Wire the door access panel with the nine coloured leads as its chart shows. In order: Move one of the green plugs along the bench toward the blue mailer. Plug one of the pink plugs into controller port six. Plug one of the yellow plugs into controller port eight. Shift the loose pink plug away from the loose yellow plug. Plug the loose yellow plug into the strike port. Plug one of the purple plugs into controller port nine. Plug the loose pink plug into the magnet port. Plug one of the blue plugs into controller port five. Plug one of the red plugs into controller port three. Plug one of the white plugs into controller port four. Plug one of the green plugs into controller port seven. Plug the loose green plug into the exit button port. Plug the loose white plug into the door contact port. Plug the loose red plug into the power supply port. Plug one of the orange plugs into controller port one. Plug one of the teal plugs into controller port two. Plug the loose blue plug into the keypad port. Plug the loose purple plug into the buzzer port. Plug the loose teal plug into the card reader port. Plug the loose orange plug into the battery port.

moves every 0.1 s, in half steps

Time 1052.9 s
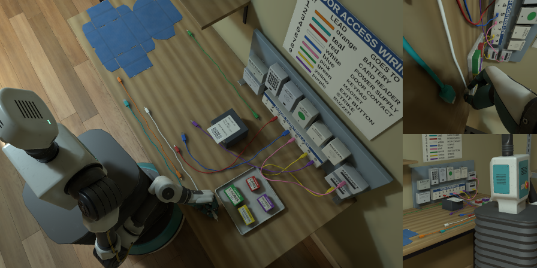C569 R498796279541563434585499552000t515537624i516558625m507544565r490541558l479540552e405786244

R529428514492508490500t502515495i503484494
R545414521489504489500t501511497i502487496m500501498r500501499
R562404532489498489500l500501499
R574406547491486493500r500501499
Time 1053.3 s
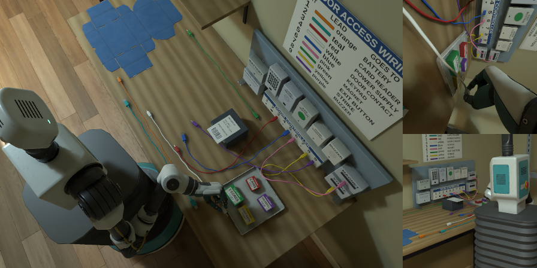C569 R508779283545555430586496552001t515536624i516558626m507545563r490542556l478541551e418792254

R579416562495472498500t502513496r499501499
R574440574496458506500
R566466582496446512500t502516494i503484494
R558486583495442515500t502518493i503482492r500501500
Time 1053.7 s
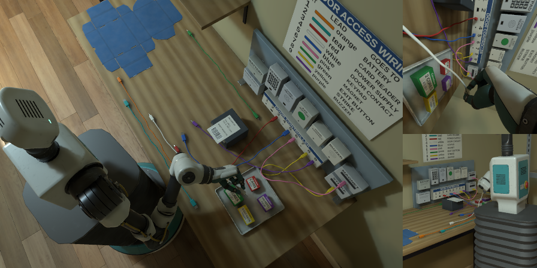C569 R524769299561556444566502575001t515536624i516559626m507545563r490542556l478542551e440790261

R553494582493440516500t503521492i504479491
R553494587494438513500t503523490i504476489
R553494587494440513500t503526489i503474488
R549494588496440512500t506526488i499473486
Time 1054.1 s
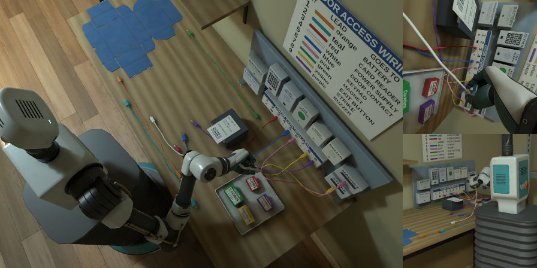C569 R535768316574560469530512595000t511538623i519558626m507545563r490543556l478542551e456783259

R543496590500438511500t509525489
R540498594504436509500i503473487
R537498595505438509500
R535502596507438508500
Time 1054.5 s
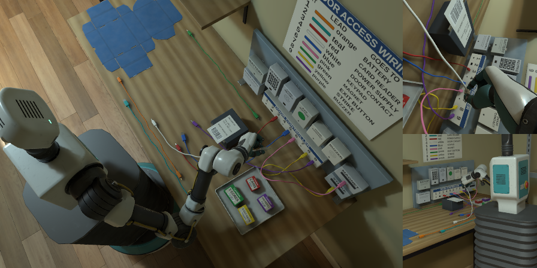C569 R544767336576565502488512599000t515536624i517558625m507545563r490543556l478542551e468776263

R536512598509438507500
R541524589513444506500
R542538576512454504500
R542542559511466502500
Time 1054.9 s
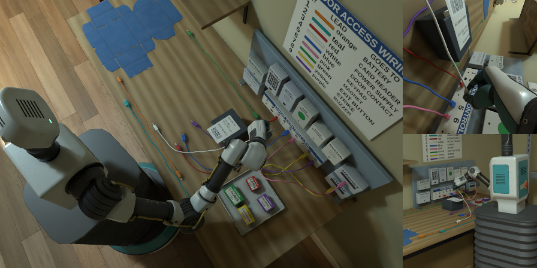C569 R553773354568566533453504588000t515536624i517558625m507545563r490543556l478542551e475772274

R538536543509478501500
R530524527506488500500
R522514517504494500500
R513506510t505520492i503481492
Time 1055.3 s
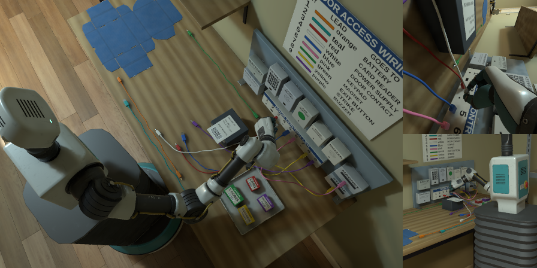C569 R559778360565565541446501584000t516536624i517558625m507545563r490543556l478542551e478770282

R504500505502498499500t504512496i501488496
hold
hold
hold
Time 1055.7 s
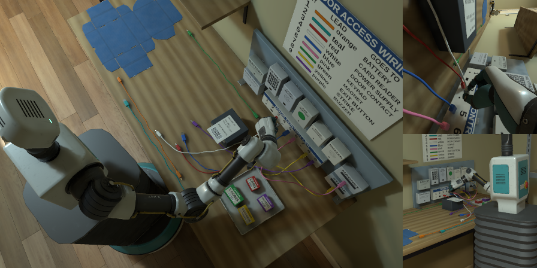C569 R559778360564564542446500584001t518536624i516559626m507545563r490543556l478542551e478769283

hold
R497496497
R494496496
Rt500512496
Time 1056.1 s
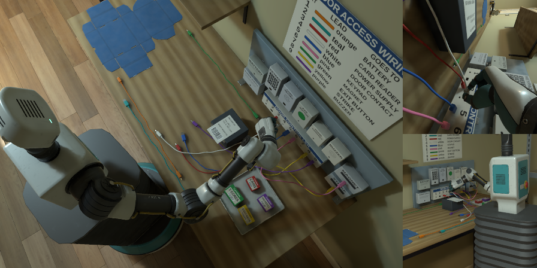C569 R559778360565564542446500584001t518536624i516559626m507545563r490543556l478542551e478769282

hold
hold
R500506500500496500500
R503516501502492499500
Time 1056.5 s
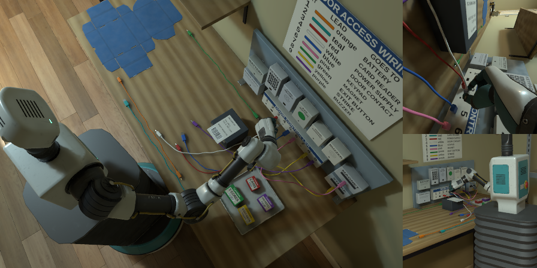C569 R559780360564564543444500583001t518536624i516559626m507545563r490543556l478542551e478769282

R504520500501492497500
R504516500501492497500t499512496
R503512503501492497500
R503510503502492499500
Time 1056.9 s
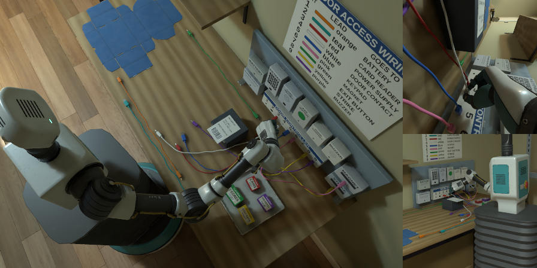C569 R561784360562563547440500580001t517536624i516559626m507545563r490543556l478542551e479768283

R503508503
R503506503500496500500
R503502503
R503500503
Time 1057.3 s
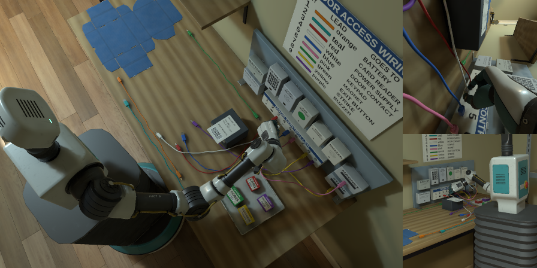C569 R562785361561563549438500578001t516536624i516559626m507545563r490543556l478542551e480767284

R503498503
R504496505
R506496504
R506496504
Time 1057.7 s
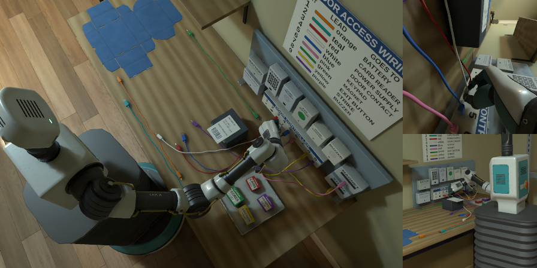C569 R563786362561563549438500578001t516536624i516559626m507545563r490543556l478542551e481766286

R506496504499498498500
R507494506499496496500
R507494506497494497500t500514495i503483494
R507494506t500517493i504481492
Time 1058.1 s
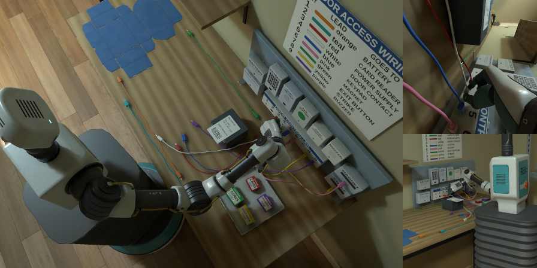C569 R565786362560563549435502576000t517536624i516559626m507545563r490543556l478542551e482764288

R504494505499496498500t500520492i504478491
Rt500522491i503475489
Rt500524490i501473487
Rt501525489i500472486
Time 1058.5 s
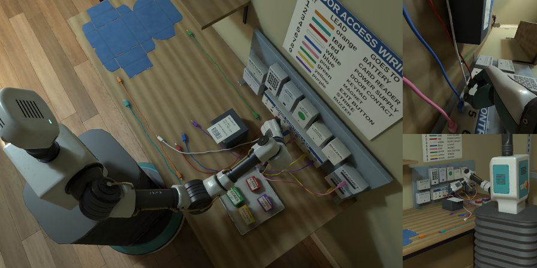C569 R565786362560563550434502575000t516537624i517559626m507545563r490543556l478542551e483763289

hold
hold
R501494504
R502494506t503530485i507467482
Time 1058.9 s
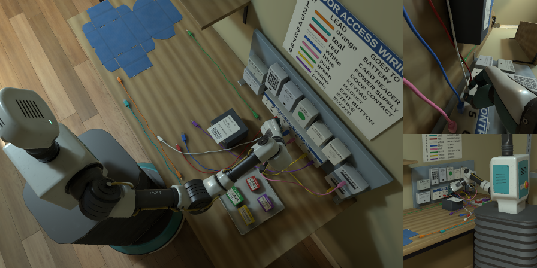C569 R565786363560563550434502575000t516537624i516559626m507545563r490543556l478542551e483763289

R505494507499500498500t503532484i507466481
R507494508499498498500i507465481
R510492509499496498500
R513492510497494497500i507465480
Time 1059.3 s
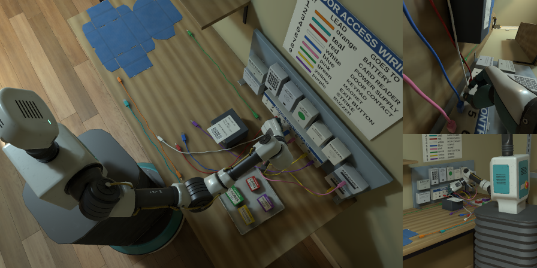C569 R566785363559563551433504574000t517538623i516559626m507545563r490543556l478542551e483762291

R514492509497494497500
R514492509499496496500
R514492509499496496500
R516492509498496494500
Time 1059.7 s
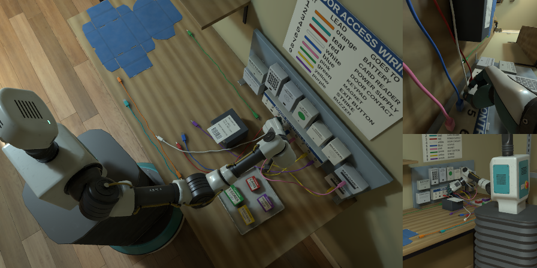C569 R567785364557564551430506571000t519539623i516559626m507545563r490543556l478542551e485759294

hold
R513494510
hold
hold
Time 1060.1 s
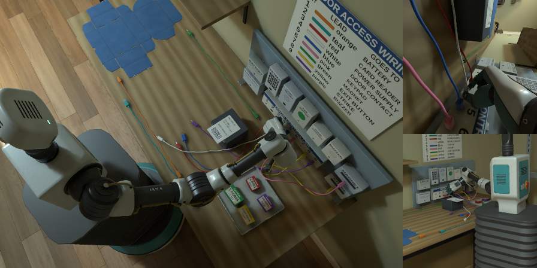C569 R567785364557564551429507570000t520540623i516560626m507545563r490543556l478542551e486757295

R507494506
R501494502
R496494500
R493494498500500500500
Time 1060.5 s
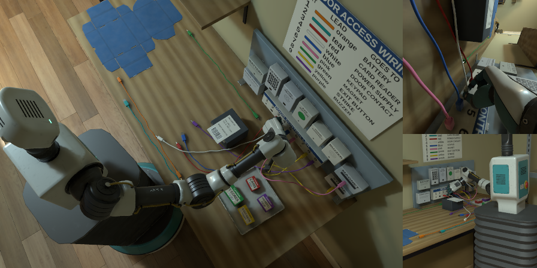C569 R567785363558563551429507570000t519539623i516560626m507545563r490543556l478542551e485759294

R493494498
R495494498t501531484
Rt500524489i506471486
Rt499517493i504478491m500501499r500501499
hold
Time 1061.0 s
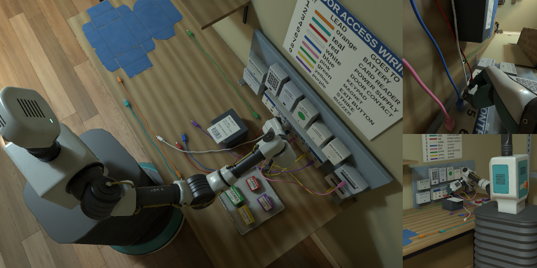C569 R567785363557564551429507570000t519538623i516560626m507545562r490544556l478542551e485760293

Rt500509497i502489496r500500499
Rt500501500i499500500m500499501r500499500
Rt500498500i499502500m500499501
Rt500496500i499503500
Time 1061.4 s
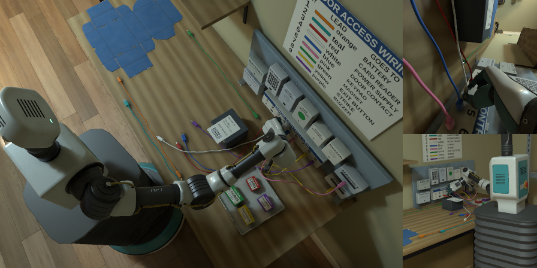C569 R566785363558564551429507570002t519537624i515563626m507545563r490543556l478542551e485760293

Ri500503499
hold
Rt499498500i500501500m500500502r500499502l500499501
Rt498498500m500501504l501498503
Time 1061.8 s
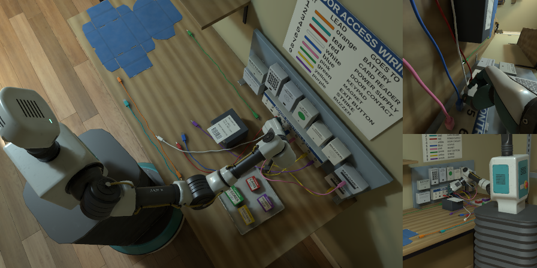C569 R566785363557564551429507570006t518534623i515565626m507545564r490542556l478541551e485759293

R493490498500502500500t498497500i500499500
R486478492500506500500m500500502r500499502
R480472486498516501500t499498501m499500502l500499502
R475472486498528501500t499499501m499498504r500499506
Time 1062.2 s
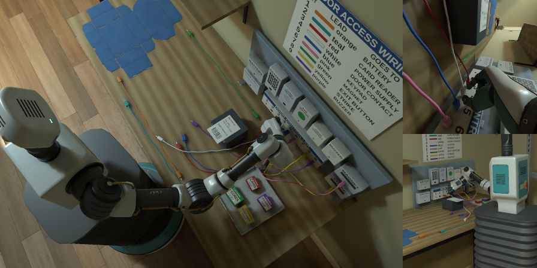C569 R564782361561564546435508575009t517531624i515564626m507545567r490541559l478539554e483762290

R473476491499540503500t499498501i500501500m500498505l500500504
R475480497501550504500m500500503
R478484500501558504500t499499500m500500502r500500502l501500503
R480486499500560504500m500500502r500500502
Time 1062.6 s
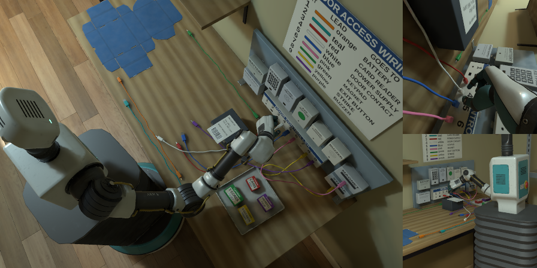C569 R560779359572566523465506593010t516529625i515565626m506544571r490540564l479539558e475772288

R483486500498560505500m500500502l500500502
R485488499498560507500m500500502
R487490501498562507500m500500502r500500501l500500501
R487488501500562504500
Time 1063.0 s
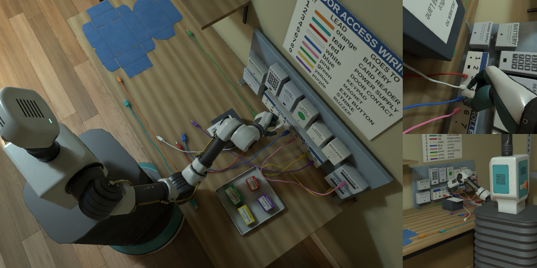C569 R558777358571570492506506600010t515529624i515565626m507543574r490540566l478539559e466777300

R485490501499562503500
R483494500500562500500
R480496499503560497500
R480498497504560494500
